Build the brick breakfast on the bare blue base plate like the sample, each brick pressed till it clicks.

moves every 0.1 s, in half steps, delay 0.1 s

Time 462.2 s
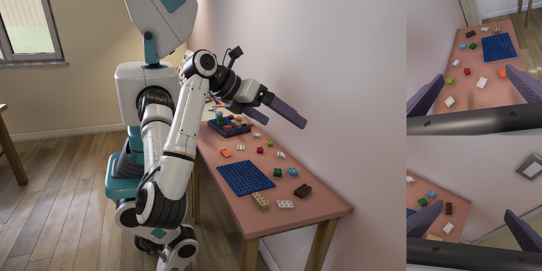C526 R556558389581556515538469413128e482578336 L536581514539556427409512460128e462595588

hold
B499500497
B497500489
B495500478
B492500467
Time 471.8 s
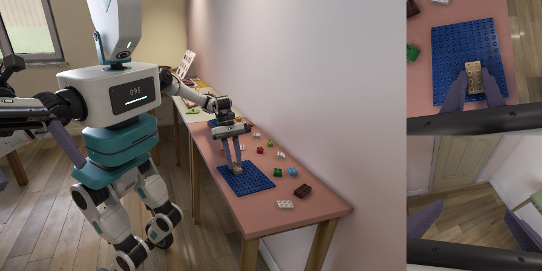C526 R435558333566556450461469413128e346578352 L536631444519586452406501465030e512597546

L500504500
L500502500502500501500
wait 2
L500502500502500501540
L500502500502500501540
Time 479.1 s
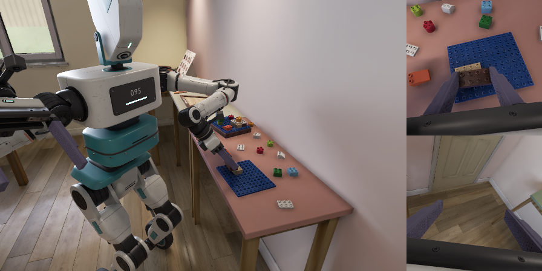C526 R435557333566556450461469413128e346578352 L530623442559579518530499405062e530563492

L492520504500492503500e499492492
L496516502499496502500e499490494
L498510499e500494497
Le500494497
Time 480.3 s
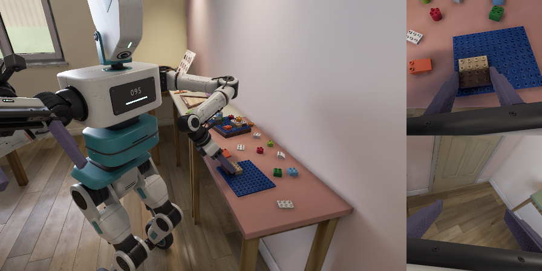C526 R435557333566556450461469413128e346578352 L530628443558579522536500407062e530560491

L500508500e499484494
L498510499e497492493
L499514502e499492494
L497522500500500503500e500496497
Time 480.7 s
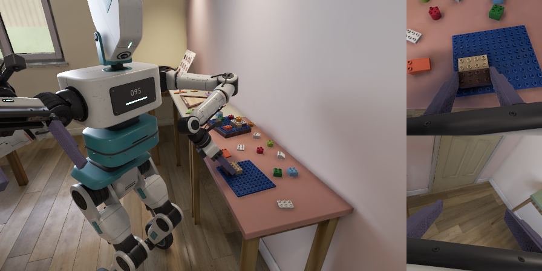C526 R435557333566556450461469413128e346578352 L530629443558578522535499407062e529556489

L497534500499500504500
L497542500
L497540500
L497536500
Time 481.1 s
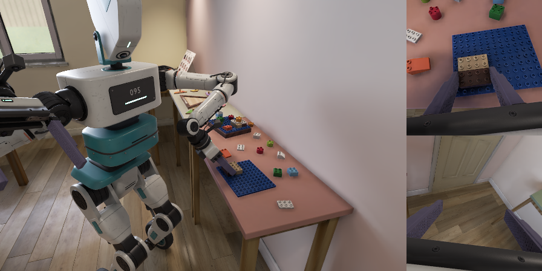C526 R434557333566556450461469413128e346578352 L530630443559578522536500407062e529556488

L497524500
L499514502498500506500e499486502
L500506500e498478499
L500502500e500482503
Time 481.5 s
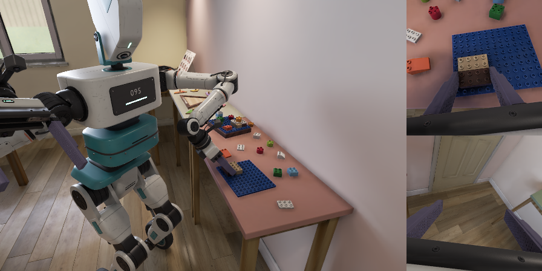C526 R435558333566556450461469413128e346578352 L530630443558579522536500407062e529553488

L500502500499500502500e500490500
hold
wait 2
L500502500500500500510
hold
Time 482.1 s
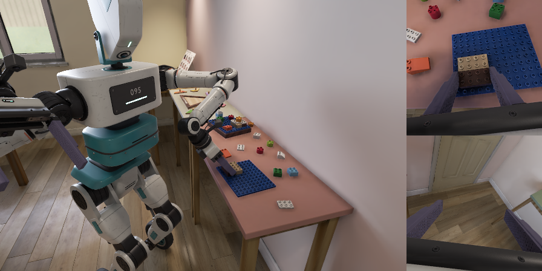C526 R435557333566556450461469413128e345578352 L530630443557579522536500407062e529552488

hold
L500500500
L500492500
L500478500
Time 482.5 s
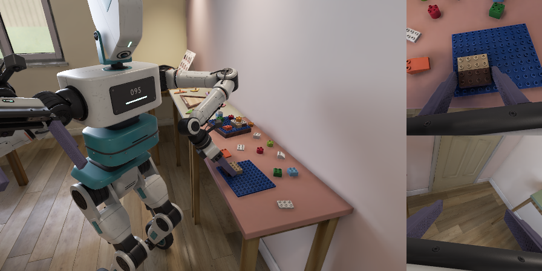C526 R435557333566556450461469413128e345578352 L530630443557579522536500407072e529551488

L504462508499502502500e500456514
L512454531499508504500e507440549
L524456556498516506500e512452587
L534472576499524509500e514470628
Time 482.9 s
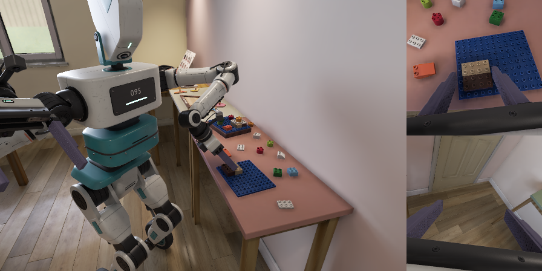C526 R435558333566556450461469413128e346578352 L531623446557580520533500406072e529544493

L538488588499528509500e505486651
L538496591499528509500e492506666
L538498591500528510500e473518672
L539500594500528510500
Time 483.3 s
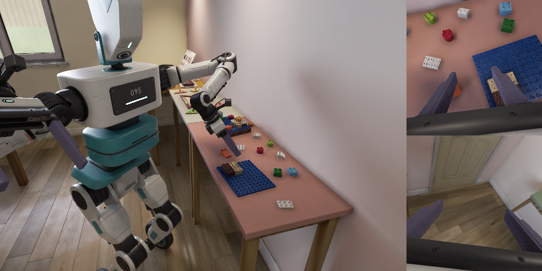C526 R435557333566556450461469413128e346578352 L540619466553584506511500401072e529542534

L538504591500528510500
L538510591502528511500
L535516582503526510500
L526522563503520507500
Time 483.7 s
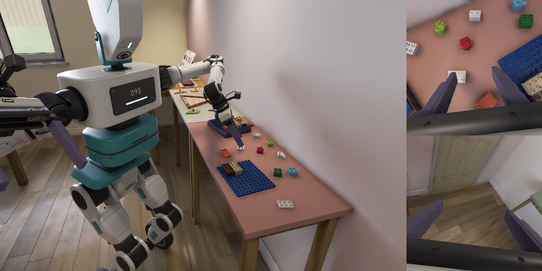C526 R435557333566556450461469413128e346578352 L548621485546589495489500401072e512551566

L517524542502514504500
L508522520502508501500
L504514505
L500508500502500501500
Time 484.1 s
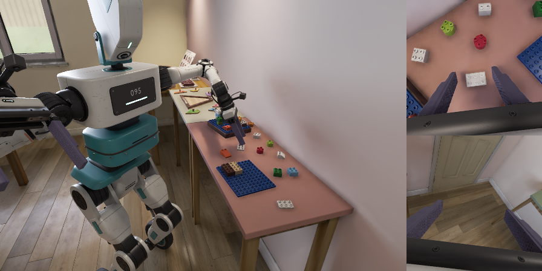C526 R435557333566556450461469413128e346578352 L551625493543590491480500402072e506555571

hold
hold
L498516499500500500489
L498530499
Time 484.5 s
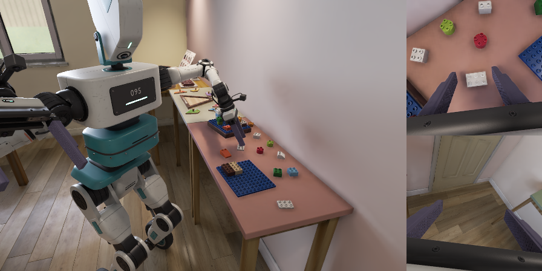C526 R435557333566556450461469413128e346578352 L551626493543590492480500402072e507554571

L498532499
L498524499
L500516500
L502512501
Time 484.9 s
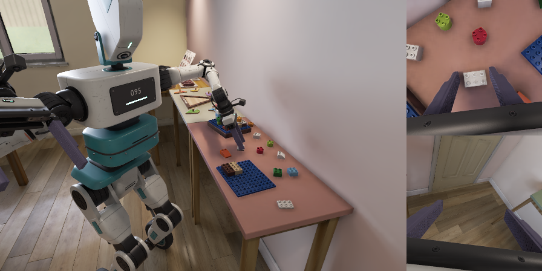C526 R435557333566556450461469413128e346578352 L551632493543590492480500402061e508555570

hold
hold
hold
L500500500500502500473
hold
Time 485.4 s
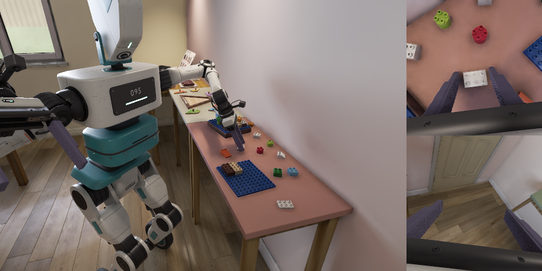C526 R435557333566556450461469413128e346578352 L551634493543590492480500402061e508555570

hold
hold
hold
hold
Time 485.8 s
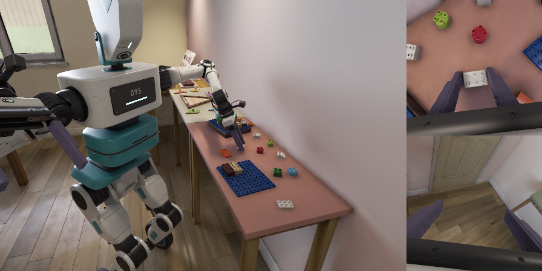C526 R435557333566556450461469413128e346578352 L551634493543590491479500402047e508555570

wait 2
L500492497500498500500
L497476493
L489466475500492500500
L477464447500480500500e557464440
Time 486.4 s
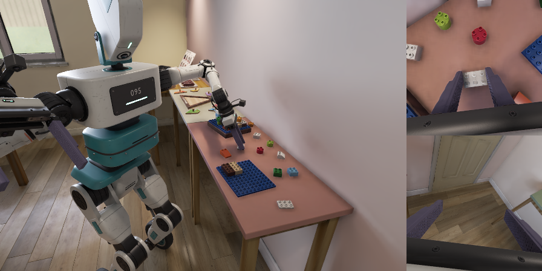C526 R435557333566556450461469413128e346578352 L550630492543590492481500402047e510554568

L467470425500474500500e578450401
L461476413500470500500
L459482409500470500500
L459484407499470502500
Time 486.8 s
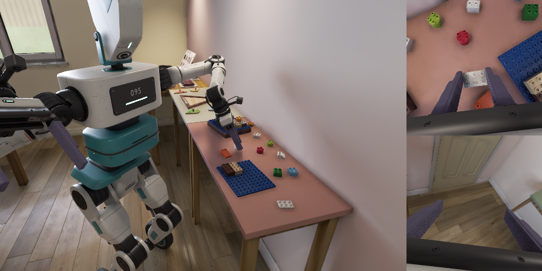C526 R435558333566556450461469413128e346578352 L544624478544590499498500400047e522546550

L460486405499470502500e538474355
L459488407500470500500e522478356
L461494413500472500500
L466498427499476502500
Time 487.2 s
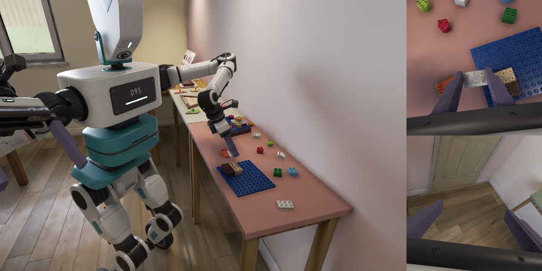C526 R435558333566556450461469413128e346578352 L534621455543590511524501403047e531540512

L476504448497484500500
L487512471498490499500
L495514487
L499514494500498500500
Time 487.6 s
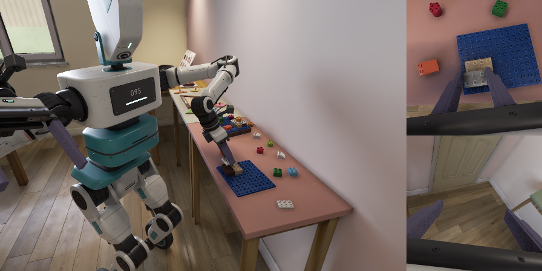C526 R435557333566556450461469413128e346578351 L530622446541590516534501406047e531542502

L501510498
hold
hold
hold
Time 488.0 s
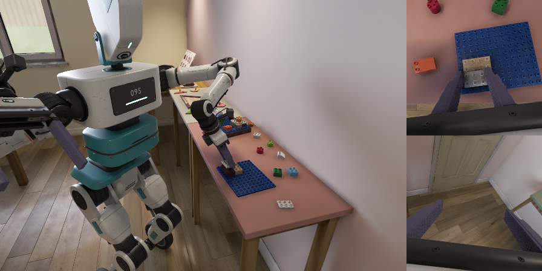C526 R435557333566556450461469413128e346578352 L530624445541590516535501406047e531543500

L500504500
L500510500
L498512499
L498510499
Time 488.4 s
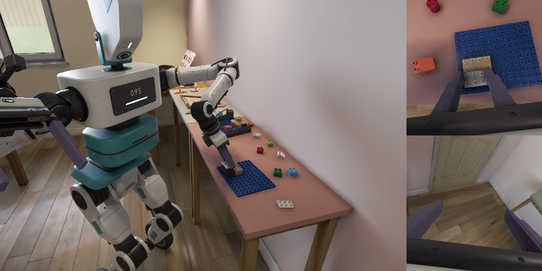C526 R435557333566556450461469413128e346578352 L530626445541590516535501406047e531544500

L500514500
L499520502499500502500
L499528502
L497538500
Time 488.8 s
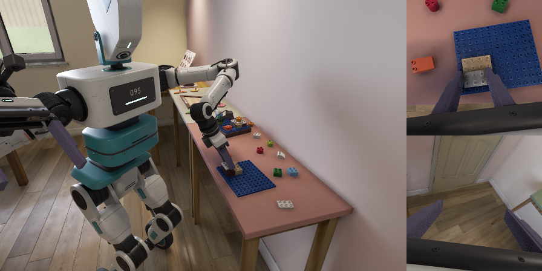C526 R435557333566556450461469413128e346578352 L529627445542590515535500406047e531544500

L497536500
hold
L499526502
L499516502
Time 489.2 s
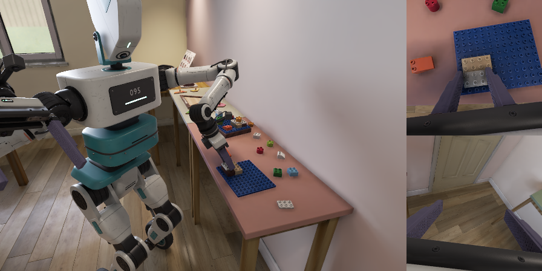C526 R434557333566556450461469413128e346578352 L529627445543589516535500406047e531545499

L499508502
L500502500
L500500500
hold
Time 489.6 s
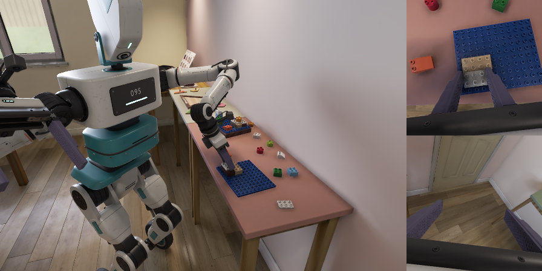C526 R435558333566556450461469413128e346578351 L529627445541590516535500406047e531545500

hold
L500500500500500500510
hold
hold
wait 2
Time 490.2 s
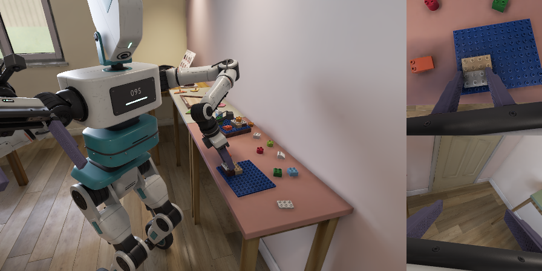C526 R435557333566556450461469413128e346578351 L530627445541590515535500406056e531545500

hold
L500492500
L500476500e498480503
L510468517500506500500
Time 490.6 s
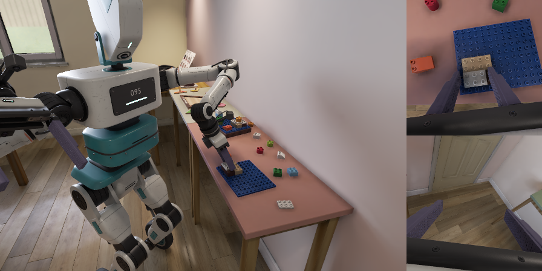C526 R435557333566556450461469413128e346578351 L530626445541590515535500406057e531544500

L526470546501514498500
L542478569501522498500
L548486581501526498500
L550494585501526498500
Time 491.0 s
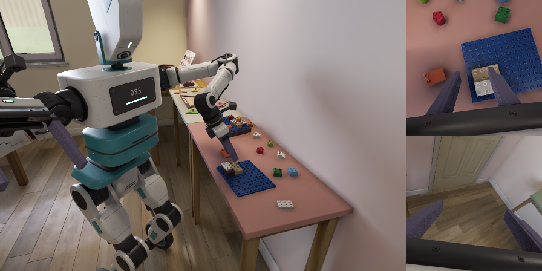C526 R435558333566556450461469413128e346578352 L535620453543590511526500403057e531540513

L552498586501526498500e472508635
L553498587502526497500e460514631
L552498586501528496500e446526631
L552500586500528497500
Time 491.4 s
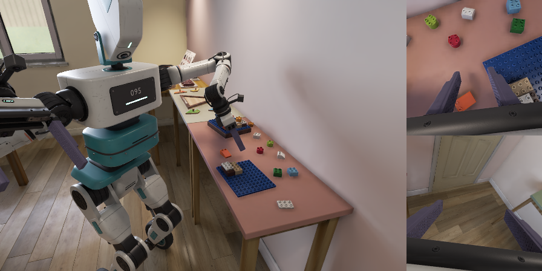C526 R435557333566556450461469413128e346578352 L547619474546589501503500400057e522544550

L552500586501526498500
L550502588502526497500
L552500586501528496500
L552500586500528497500
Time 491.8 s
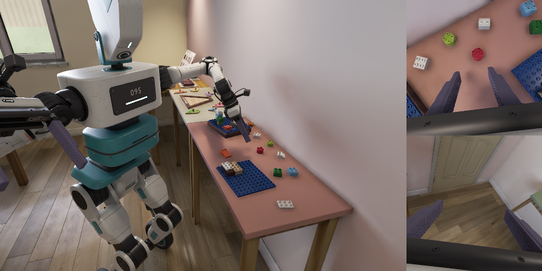C526 R435557333566556450461469413128e346578352 L557619490546588493485500401057e510552568

L550504585500526497500
L550508585501526498500
L549510582501528498500e447532526
L542514569501524496500
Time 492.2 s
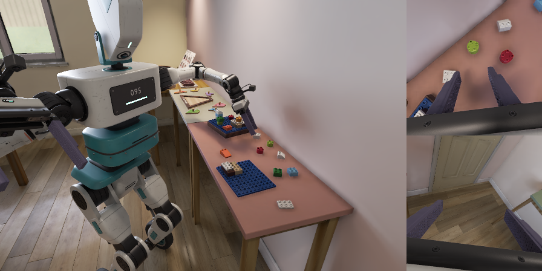C526 R435557333566556450461469413128e346578352 L570620511545587482463499407057e490562582

L530522551500518497500
L517524532501512498500
L508518513501506498500
L502512501
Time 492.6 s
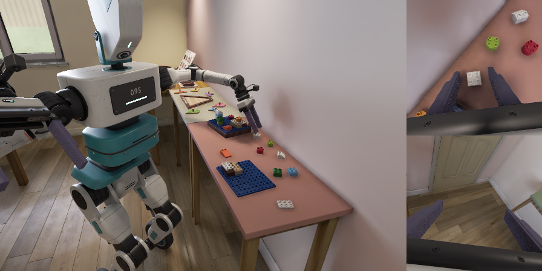C526 R435557333566556450461469413128e346578352 L575625521544587476452500412057e487564583

L500506500
hold
hold
L500514500500500500489
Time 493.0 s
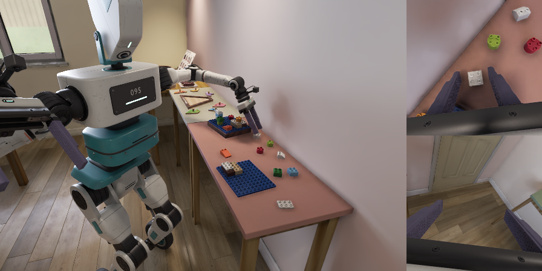C526 R435557333566556450461469413128e346578352 L575626521544587476452500412057e487564583

L500526500
L501528498
L501522498
L500516500
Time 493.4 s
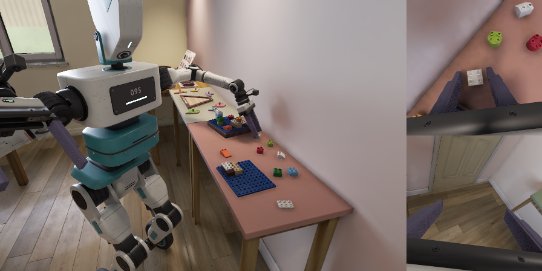C526 R435557333566556450461469413128e346578352 L575630521544587476452500412046e487563583

L500508500
L500504500
hold
hold
